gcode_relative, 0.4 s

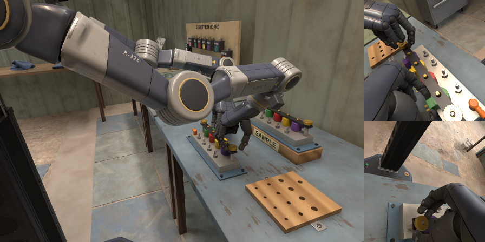R 502 -123 84, 0 0 -100, -86 51 0, 28, tips 15 25 124, 24 69 125, 6 68 125, -10 40 66, -21 39 60. L 527 46 62, -25 5 -97, 20 98 0, 14, tips 15 -26 125, 16 -67 126, 7 -43 73, -10 -40 65, -21 -39 59. Base. Camera 192 -609 425, 28 87 -41, 94 -32 -5

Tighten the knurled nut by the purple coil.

T2 G91 G1 X6.0 Y-0.8 Z22.6 A0.0 B0.0 C0.0 S14.1
T2 M100 (middle) 0.0 -0.3 1.0
